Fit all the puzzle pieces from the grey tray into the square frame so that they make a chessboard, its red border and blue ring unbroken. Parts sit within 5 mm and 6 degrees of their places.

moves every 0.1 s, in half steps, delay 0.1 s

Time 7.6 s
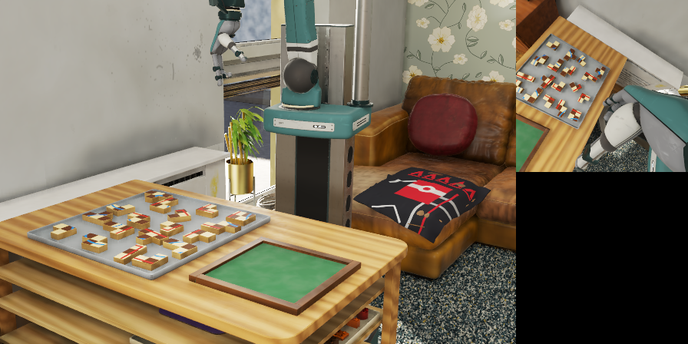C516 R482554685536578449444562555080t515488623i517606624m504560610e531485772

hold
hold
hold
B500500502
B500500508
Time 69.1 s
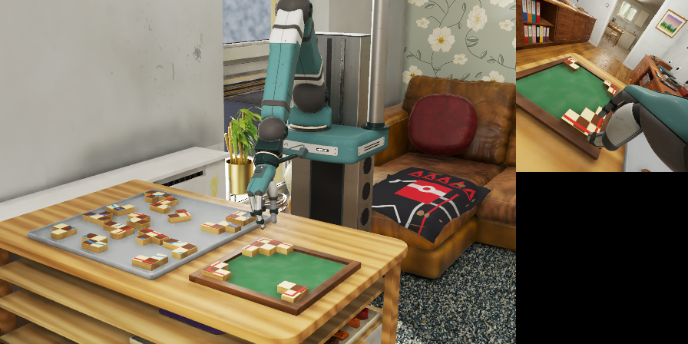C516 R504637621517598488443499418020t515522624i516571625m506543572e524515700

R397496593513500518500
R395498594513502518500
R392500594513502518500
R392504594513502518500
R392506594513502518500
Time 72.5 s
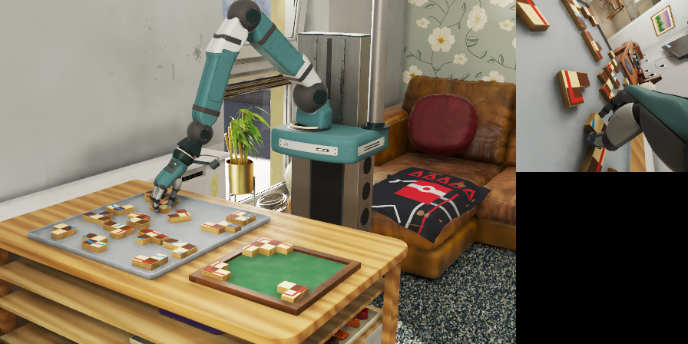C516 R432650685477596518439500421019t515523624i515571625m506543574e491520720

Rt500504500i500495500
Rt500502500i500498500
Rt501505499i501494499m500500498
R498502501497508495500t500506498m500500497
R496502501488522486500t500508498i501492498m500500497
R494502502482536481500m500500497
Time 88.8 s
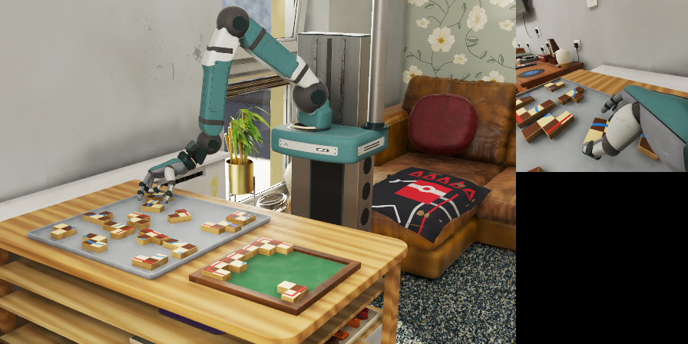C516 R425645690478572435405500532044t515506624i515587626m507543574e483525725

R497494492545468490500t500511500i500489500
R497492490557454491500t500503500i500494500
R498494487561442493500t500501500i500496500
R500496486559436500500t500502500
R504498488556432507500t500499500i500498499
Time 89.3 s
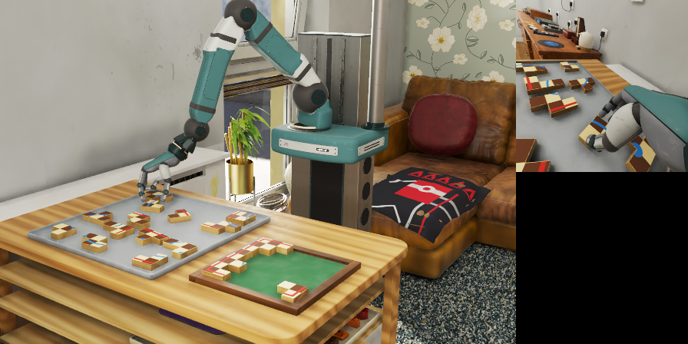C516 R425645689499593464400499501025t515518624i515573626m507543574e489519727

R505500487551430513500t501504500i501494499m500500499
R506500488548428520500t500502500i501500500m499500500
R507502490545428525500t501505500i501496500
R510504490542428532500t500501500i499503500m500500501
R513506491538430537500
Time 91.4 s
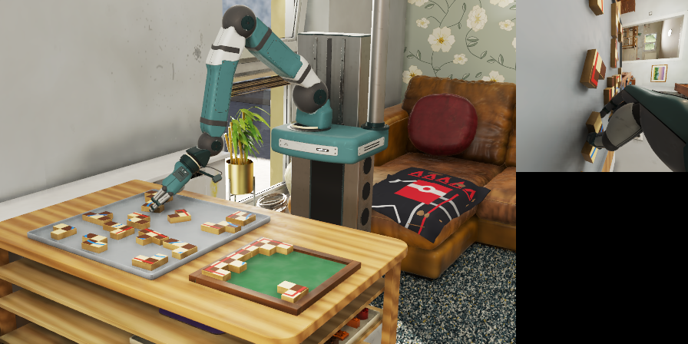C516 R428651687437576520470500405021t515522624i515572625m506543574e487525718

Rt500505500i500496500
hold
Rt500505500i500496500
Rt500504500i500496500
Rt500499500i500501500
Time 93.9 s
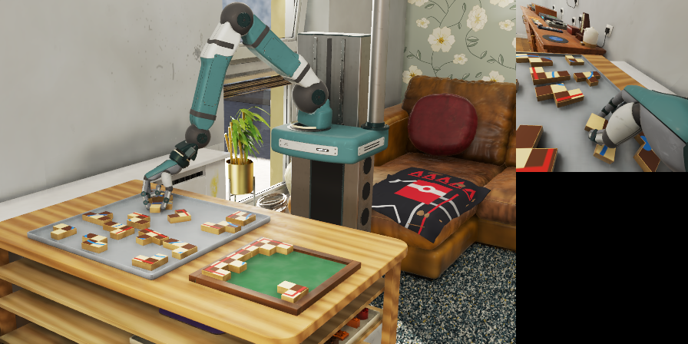C516 R427650687498591459400500506014t515527624i515568625m507544565e486523724

R505458487523472501500
R515448472530460501500
R536452443521462502500
R556466413508468501500
R571482396502470499500
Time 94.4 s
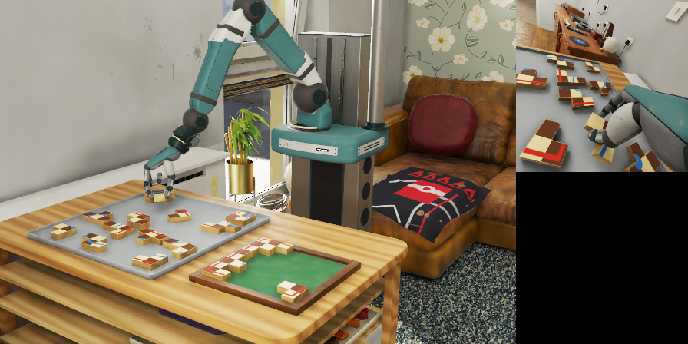C516 R432640680505597475402500480014t515527624i515568625m507544565e494515725

R575488391500472500500
R577492391500472500500
R577494391499472498500
R576496390499472498500
R578498388497474500500
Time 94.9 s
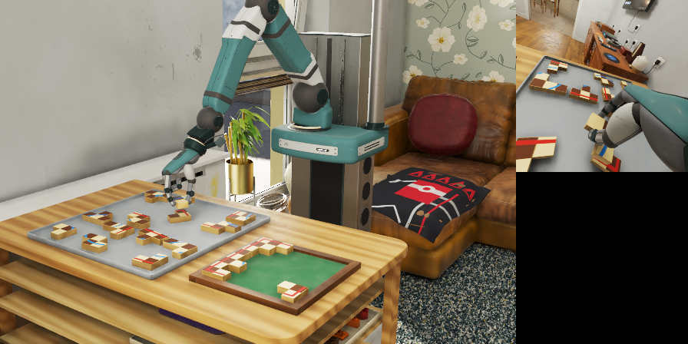C516 R451636654511597478410500456014t515527624i515568625m507544565e503514716

R579502390499474498500
R579502390499474498500
R578504388500474500500
R577504391498476501500
R578506393497478500500
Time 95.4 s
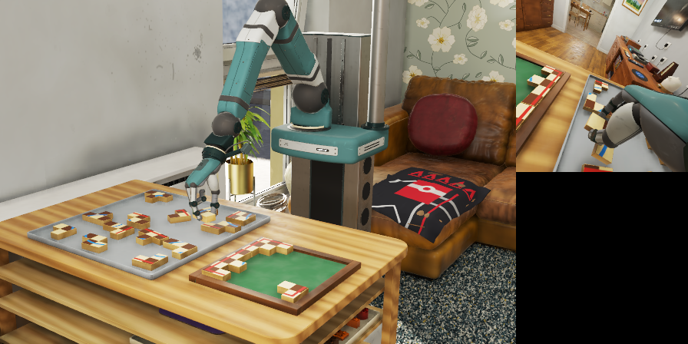C516 R470636626516597481423500437014t515527624i515568625m507544565e510517704

R578508393497478500500
R577512391499480498500
R576514392500480500500
R575518398500482500500
R571522406498484501500
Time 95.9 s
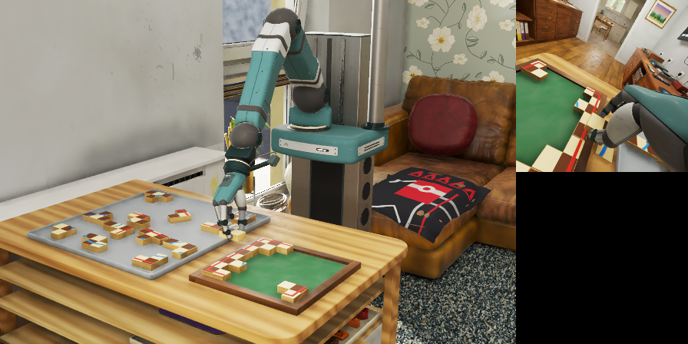C516 R489638599519597485436501423014t515527624i515568625m507544565e517526691

R554526427497488500500
R535528453497492500500
R515520477
hold
R500502500500500500500
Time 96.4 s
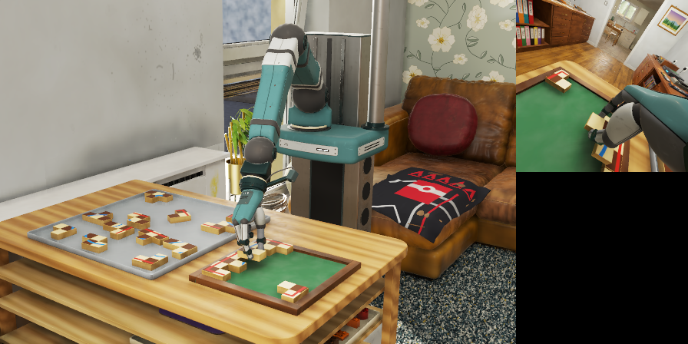C516 R499644586520597485442500418014t515527624i515568625m507544565e521536682

hold
hold
R498506501498504497500
R498508504495508493500
R498512504
R498514501499502498500
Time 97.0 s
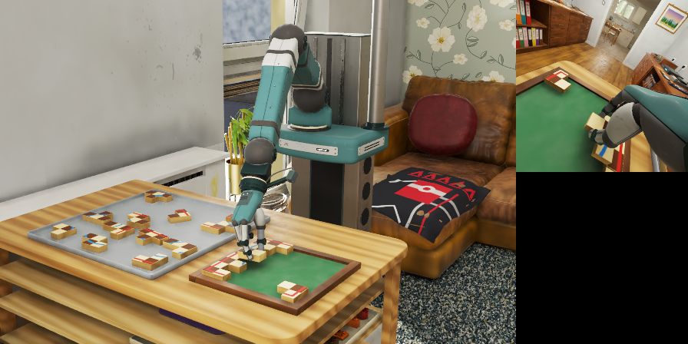C516 R499644586522596484440500420014t515527624i515568625m507544565e521536682

R500516500
R500514500
R498510501
R497508502500502500500
R497512502
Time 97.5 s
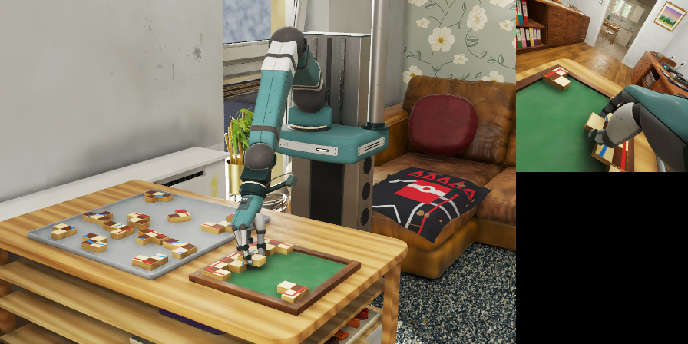C516 R499647586522596483439500421014t515527624i515568625m507544565e520538681

R498518501
R499516498
hold
hold
R500502500
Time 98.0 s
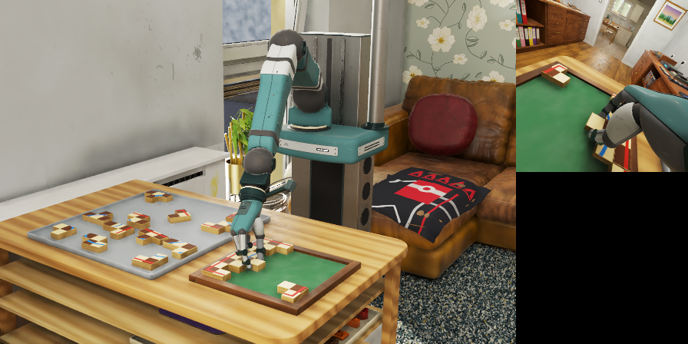C516 R498650586522596483439500421014t516527624i515568625m507544565e520539680

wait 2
Rt500505499i500495499
Rt500502500i500498500
Rt500499500i500501500
Rt500497500i500503500
Rt500495500i500505500
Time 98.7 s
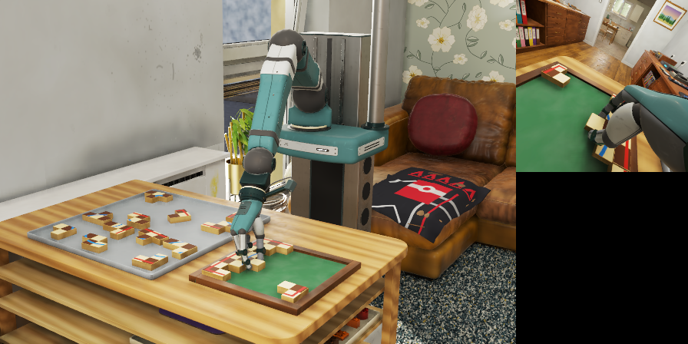C516 R498650586522596483439500421015t515526625i515569626m507544565e520539680

Rt500483500i500516500m500499504
Rt500482500i500516500m500500506
Rm500499507
Rm500500505
hold
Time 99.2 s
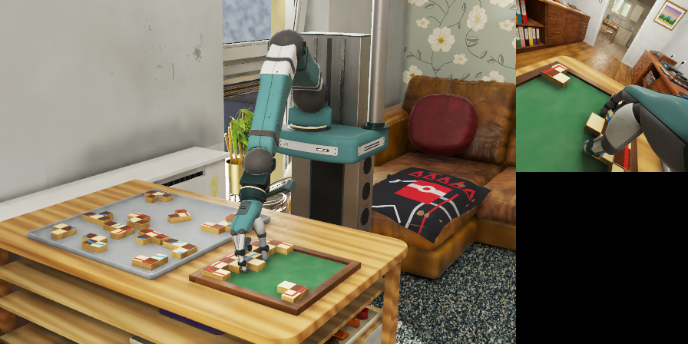C516 R498650586522596483439500421042t515507625i515586626m507543572e520539680

R500498500m500500502
R500482500
R496466501
R475458503502498503500
R447460505505498507500
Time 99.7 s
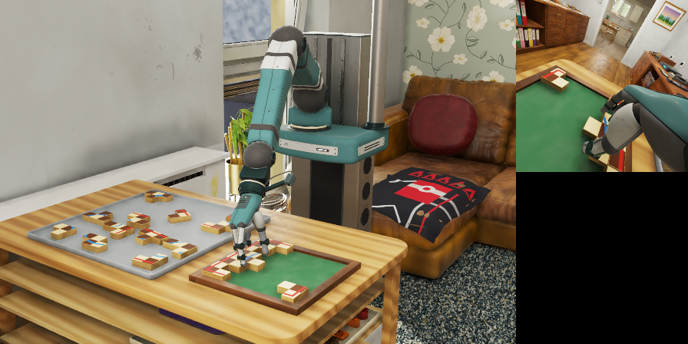C516 R497645586522596483439500421044t515506625i515587626m507543574e520537681

R416470506507498510500
R394482509511498512500
R382492510512496514500
R378498511510494515500
R378504511509494516500
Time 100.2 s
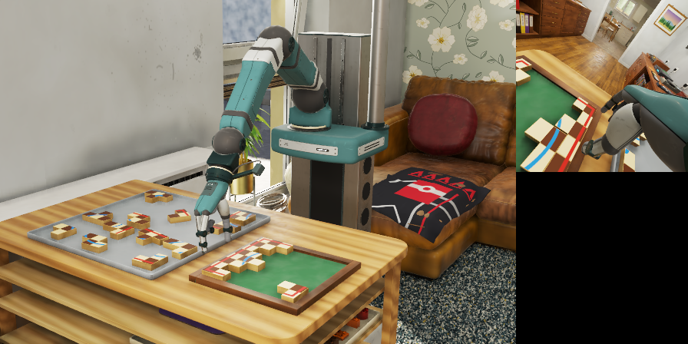C516 R473639589513599491441500419044t515506625i515587626m507543574e512537684

R380508511510494515500
R385514511510494515500
R395520511508494514500
R421526510505494511500
R449526507503496508500
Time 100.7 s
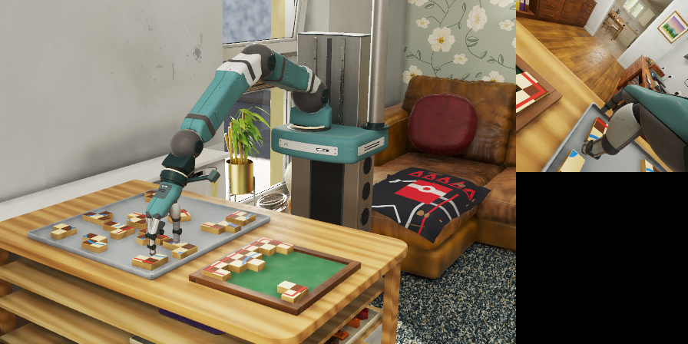C516 R444642591501600500445500416044t515506625i515587626m507543574e500549684

R475520503
hold
R498502501500500500500
hold
hold
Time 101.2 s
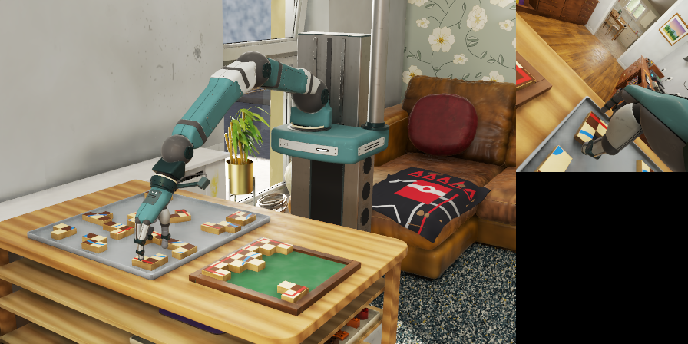C516 R440645592499600501446500416044t515506625i515587626m507543574e497554684

R500510500
R500520500
R500530500
R500532500
R500522500
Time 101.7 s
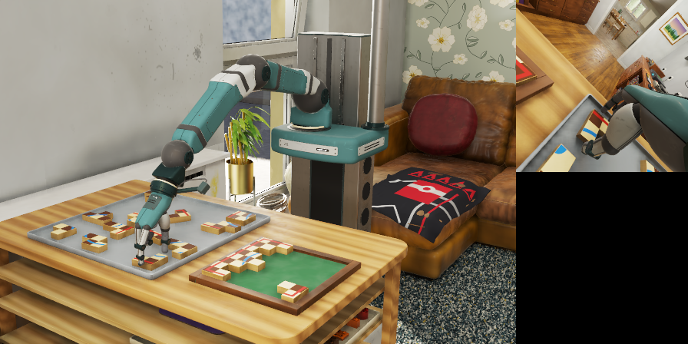C516 R440649592499600501446500416044t515506625i515587626m507543574e496556683

hold
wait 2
Rt500504500i500496500
hold
Ri500496500
Rt500503500i500496500
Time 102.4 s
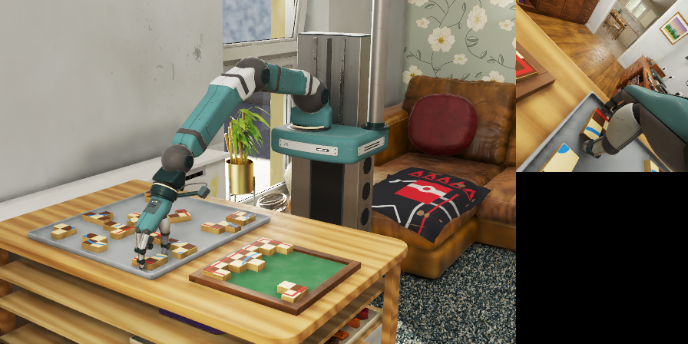C516 R440650592499600501446500416040t515509625i515584626m507543574e496558683

Rt500503500i500496500
Rt500499500i500499500
Rt500504500i501496500m500500499
Rt500506500i501494500m500500497
R500490500t500507499
R500468500i500494499m500500497
R502442499t500507499i500493499m500500497
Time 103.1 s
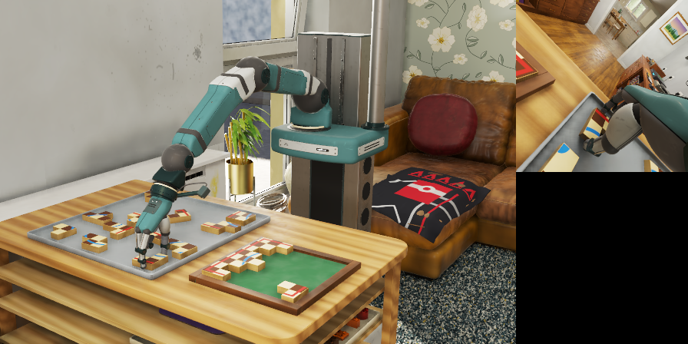C516 R440650592499600501446500416037t515510625i515581626m507543572e496557683

R503418500500502497500m500500497
R520422511500518483500t501507500m500500497
R547444528502542462500
R569472539507562448500m500500497
R579488542512572445500
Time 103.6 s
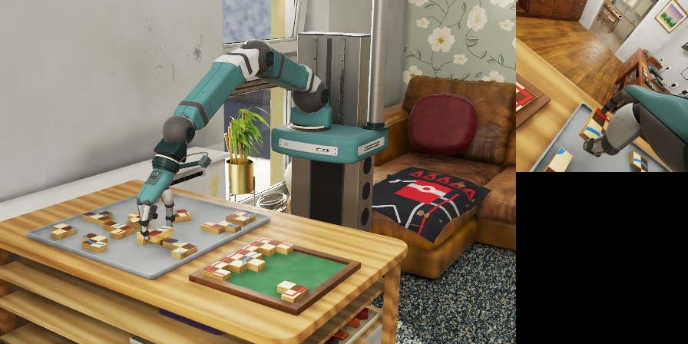C516 R445633594511599500436508424036t515510624i515581625m507543567e499545686

R580496544515576448500
R584498546518578453500m500501499
R587500546522578458500
R590502547528580463500
R592504547531582468500
